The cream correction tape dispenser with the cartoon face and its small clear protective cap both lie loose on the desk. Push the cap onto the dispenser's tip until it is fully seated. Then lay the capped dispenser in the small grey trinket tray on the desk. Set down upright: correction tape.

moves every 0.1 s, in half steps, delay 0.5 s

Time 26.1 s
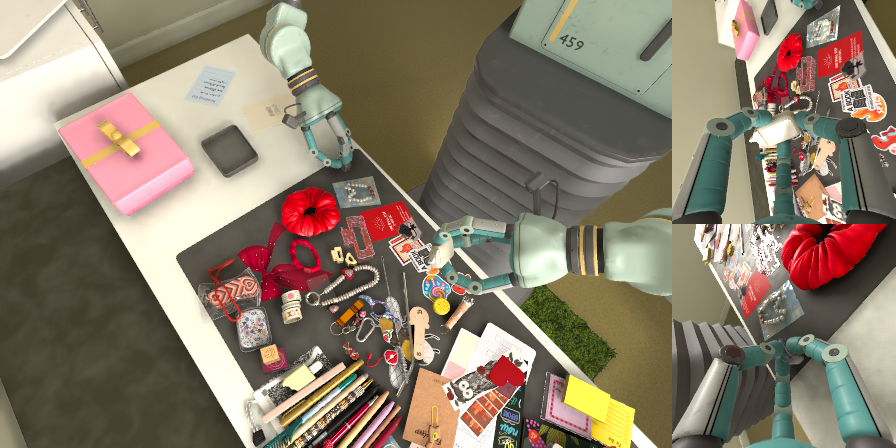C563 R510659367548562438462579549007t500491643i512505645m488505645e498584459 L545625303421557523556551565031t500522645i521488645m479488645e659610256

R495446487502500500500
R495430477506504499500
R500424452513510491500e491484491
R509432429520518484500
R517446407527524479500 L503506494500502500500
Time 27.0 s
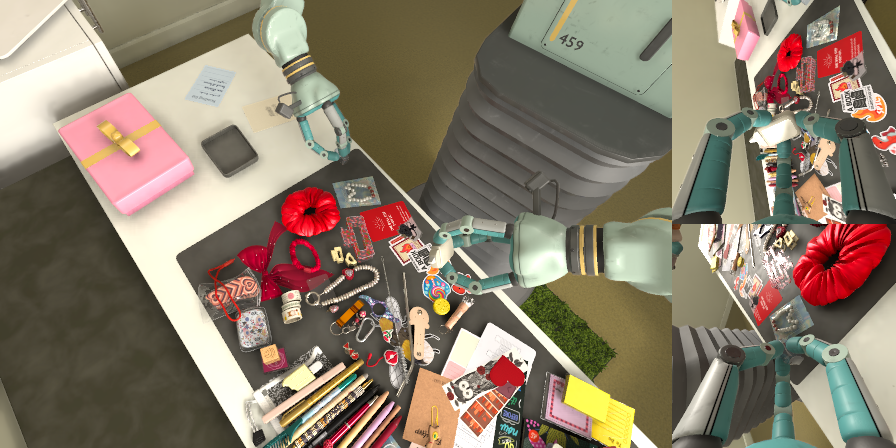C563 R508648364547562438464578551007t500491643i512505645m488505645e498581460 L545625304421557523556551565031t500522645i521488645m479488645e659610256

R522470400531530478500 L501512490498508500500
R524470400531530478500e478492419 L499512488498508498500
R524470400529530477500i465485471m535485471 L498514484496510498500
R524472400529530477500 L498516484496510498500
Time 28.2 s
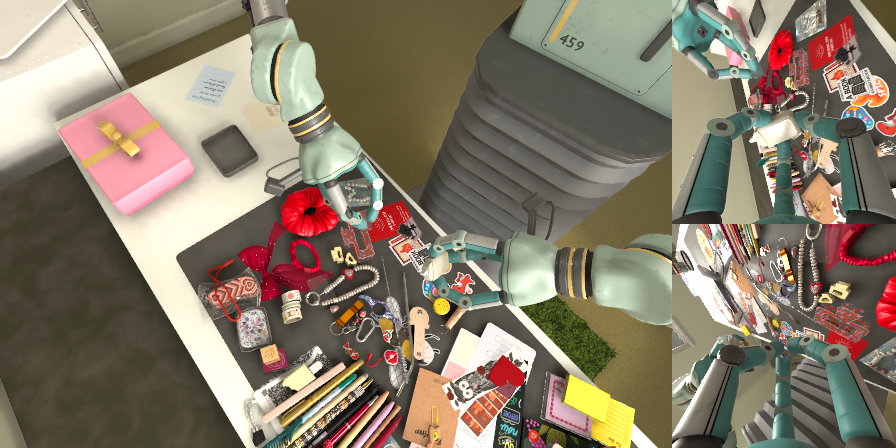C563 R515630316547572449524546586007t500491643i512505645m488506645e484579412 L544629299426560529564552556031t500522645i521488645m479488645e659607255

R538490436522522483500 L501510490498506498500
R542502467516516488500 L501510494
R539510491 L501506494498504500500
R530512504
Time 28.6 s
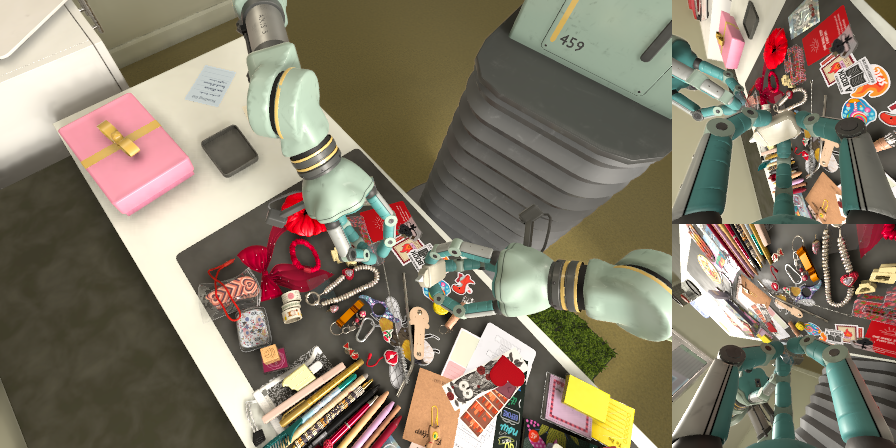C563 R518625300550573453543526586007t500491643i512506645m488506645e486576394 L543631297428561532567553551031t500522645i521488645m479488645e658607255

Rt500519488
hold
hold
L504504497
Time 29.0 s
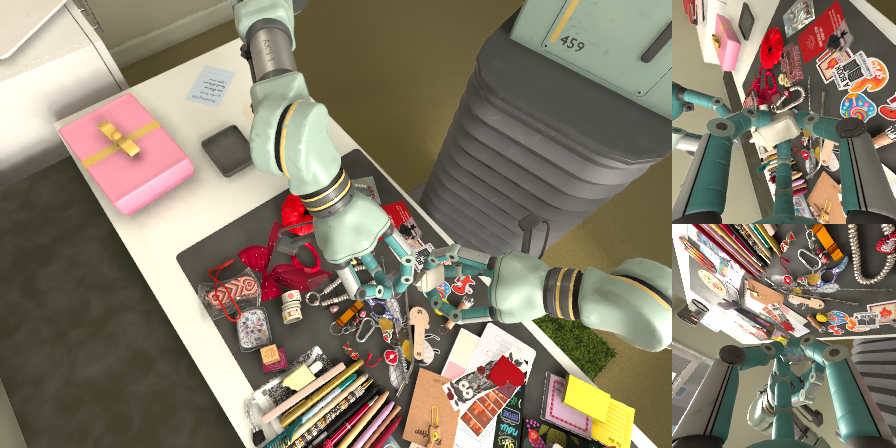C563 R523622288552574457556509582007t500491643i512506645m488506645e490574380 L543633296429562533570553549031t500522645i521488645m479488645e657606255

hold
R504502500500502502500t500518488i464486470
R506500503498504504500
R506502503495506507500
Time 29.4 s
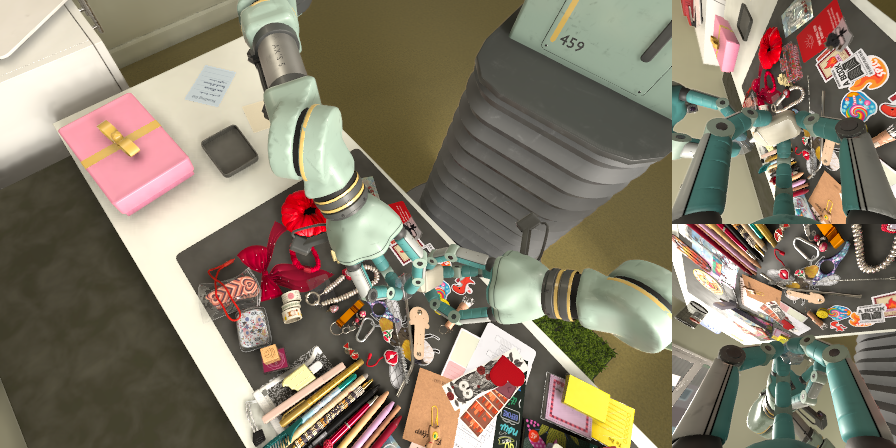C563 R526624289552574456558508581007t500491644i512506645m488506645e490575380 L542633296430563534570553547031t500522645i521488645m479488645e657606255

R510500503491508509500
R512502501488510513500
R514500502488512513500e483496554
R516502504488510513500
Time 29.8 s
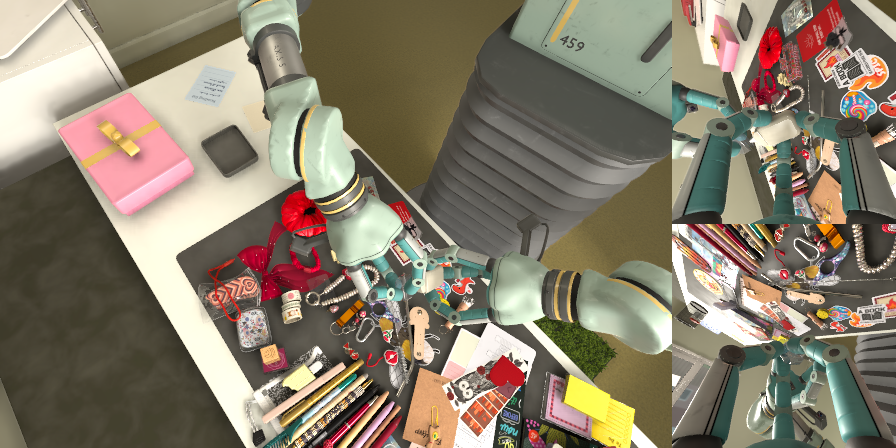C563 R526624289551574456558508581007t500491644i512506645m488506645e490575380 L542633296430563534570553547031t500522645i521488645m479488645e657606255

R517504506491508509500t500517489m536486470
R521508507493506507500
R521512509 Lt500478489m539516471
R521512509
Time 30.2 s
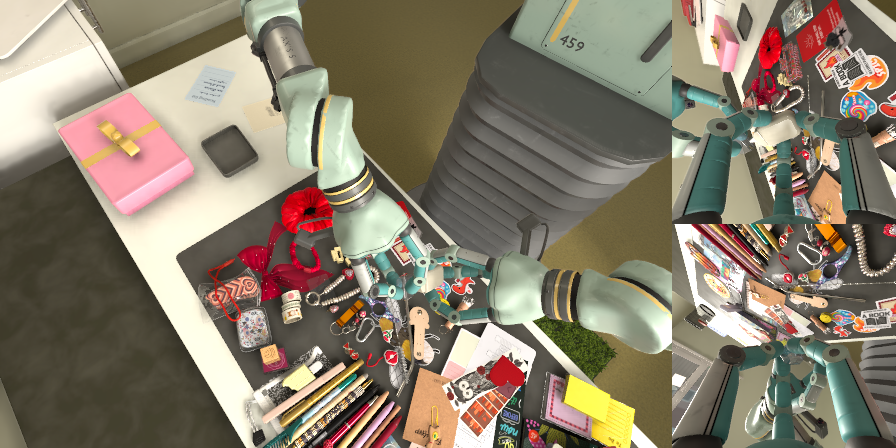C563 R527624289545574450561515578007t500491644i512506645m488506645e489574382 L542633296430563534570553547031t500522645i521488645m479488645e657606255

R519512508
R515508506
R512506503
hold
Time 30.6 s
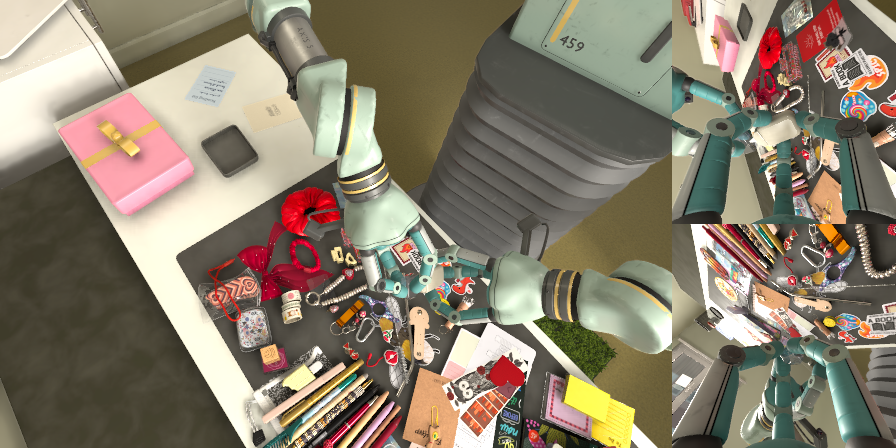C563 R529624290539573444564523574007t500491644i512505645m488506645e488572385 L543633296430563534570553547031t500522645i521488645m479488645e657606255

hold
R506506503
R504508502t500516490i463487469m536486469
hold
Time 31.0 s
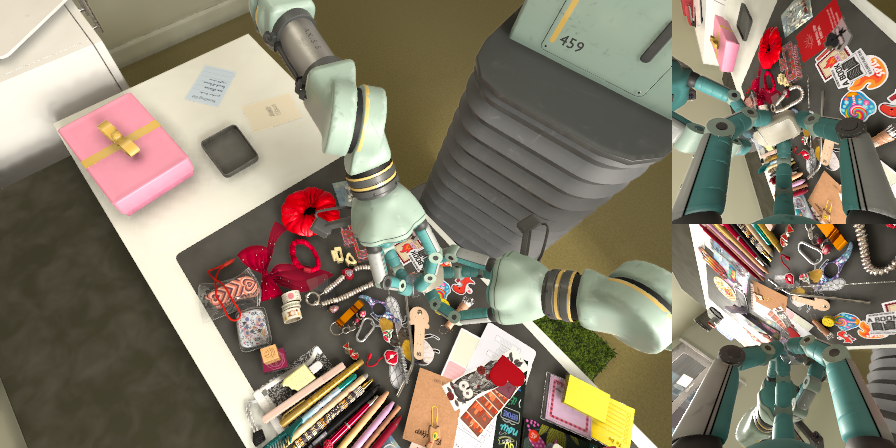C563 R530625291538573443564523573007t500491644i512505645m488506645e488573385 L543633296430563534570553547031t500523645i521488645m479488645e657606255

R506508503
hold
Rm536487470
hold
hold
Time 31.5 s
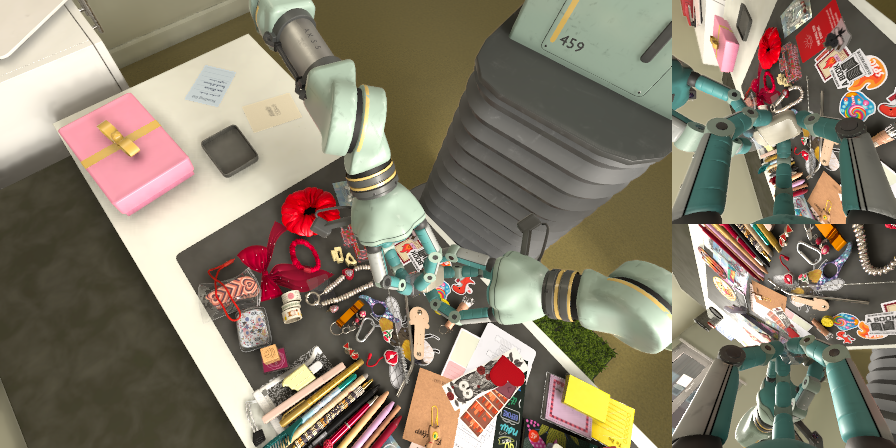C563 R530626291538573443564523573007t500491644i512506645m488505645e488573386 L543633296430563534570553547031t500523645i521488645m479488645e657606255

R506504501
hold
R508502499
R510498497
R514496498
R515496496
R514498498i464487470m537487469
hold
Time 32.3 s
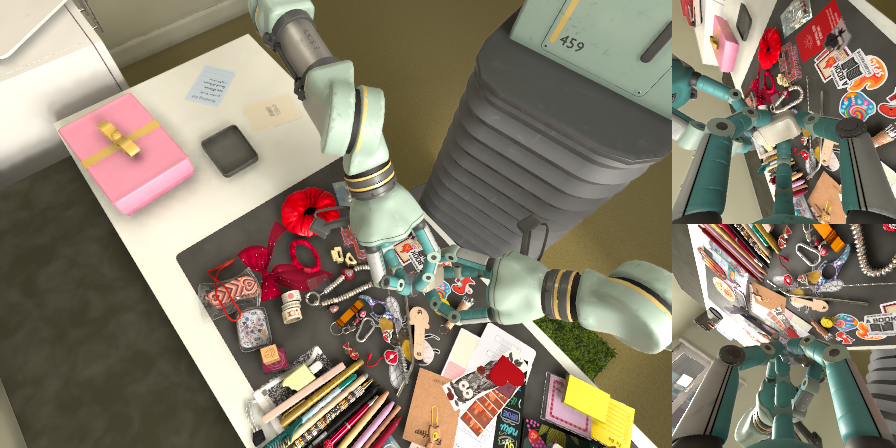C563 R530626291538573443564523573007t500491644i512506645m488505645e488573386 L543633296430563534570553547031t500523645i521488645m479488645e657606255

hold
hold
Rt500515491i464488471m536487470
hold
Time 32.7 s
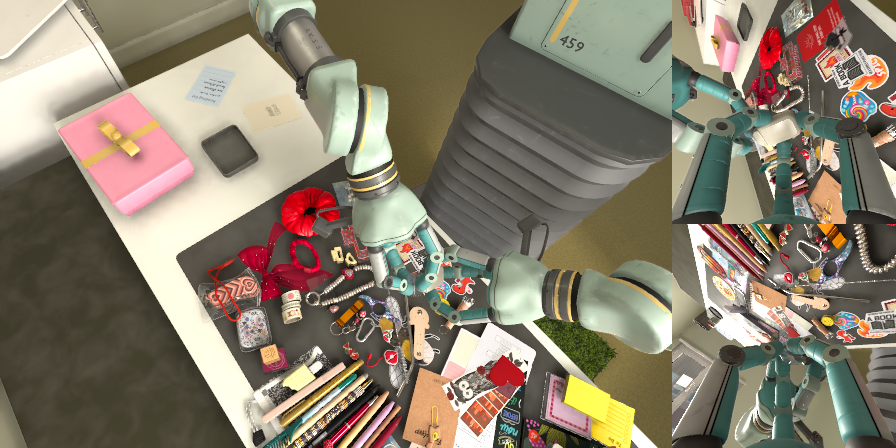C563 R531625291538573444564523573007t500491644i512506645m488505645e488573385 L542633296430563534570553547031t500523645i521488645m480488645e657606255

R508500499
Rm537487469 Li460516471
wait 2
R510504501m536487470 L500502496t500478489i461516472m538516472
R512506503 L497500496
R513508506t500514492i463489471 L495498493
R513510506m537487469 L493498493
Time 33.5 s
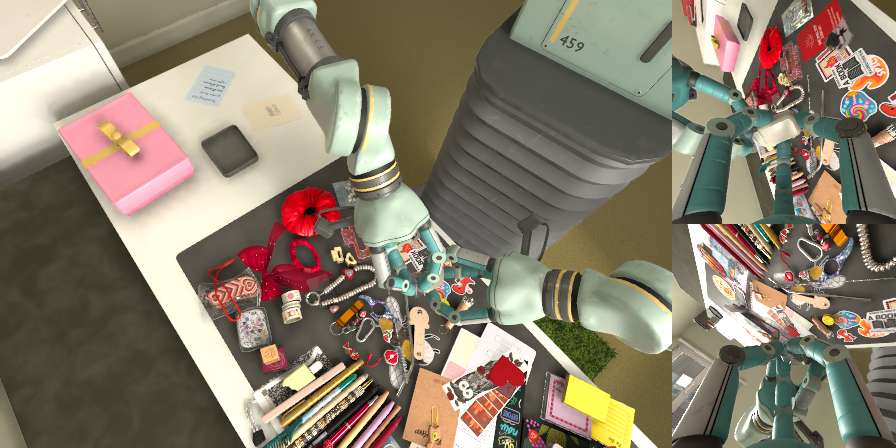C563 R531625291538573444564523573008t500491644i512506645m488506645e488573385 L543633296430563534570553547031t500523645i521488645m479488645e657606255

R513510506 L493498493
R517512508m535488472 L491496491m539517472
R519512508i464490472 L491492491
R521514509t500514492 L489492491i460515471
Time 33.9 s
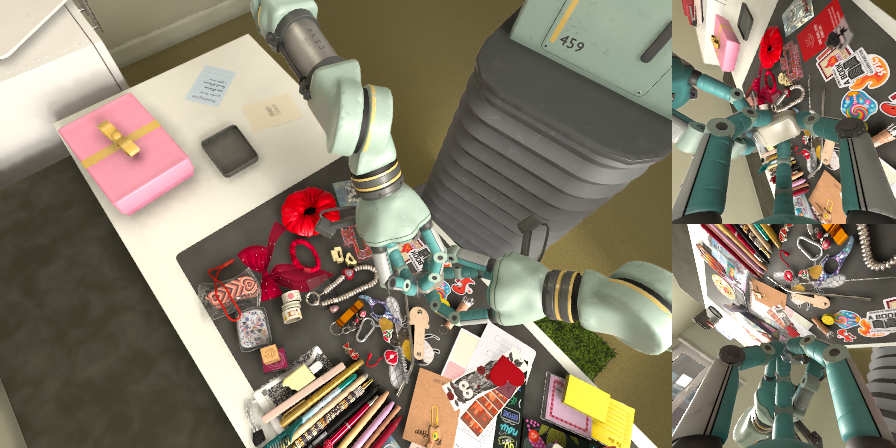C563 R532625291538573444564523573008t500491644i512506645m488506645e488573385 L542632295430563534570553547031t500523645i521488645m480488645e657606255

R521514509
Rm534490473 L491492491t500475488i461512473
Rt500523484i469485475m530485475 Lt500469483i465517475m534517476
hold
